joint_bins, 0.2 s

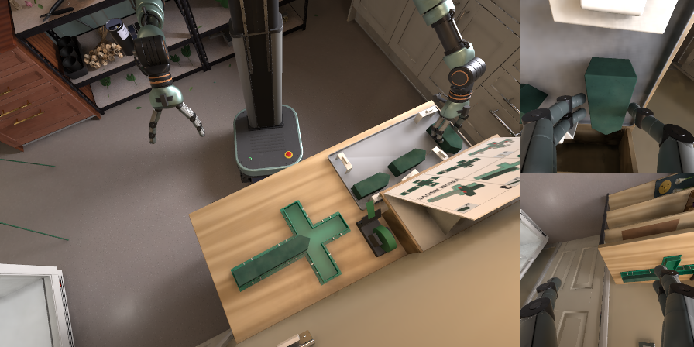R joints -27 17 133 8 -69 -86, 408 -272 246, 60 1 -80, -12 99 -8, 126, tips 0 -75 146, 12 74 147, -12 74 147. L joints -1 43 50 57 -38 -102, 406 643 46, 38 14 -92, -37 93 0, 57, tips 0 37 145, 12 -37 146, -12 -37 146. Torso joints 917. Base. Camera 839 -4 943, -37 -4 -93, 9 99 -7

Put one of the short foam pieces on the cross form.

128 128 128 128 128 128 255 128 128 128 128 128 128 128 128 128 128 128 128 128 128 128 110 128 128 128 128 128 129 128 129 128 128 128 128 128
